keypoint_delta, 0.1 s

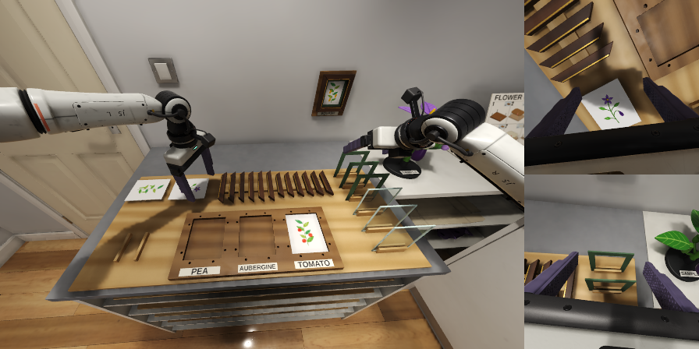R 338 328 469, 2 71 70, 100 0 -3, 116. L -201 418 402, 1 100 3, -30 3 -95, 110. Base. Head 3 43. Camera 501, 0 68 73, 100 0 0

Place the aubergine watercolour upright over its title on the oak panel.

R500500500 L451500518521499493475501503 B500500500
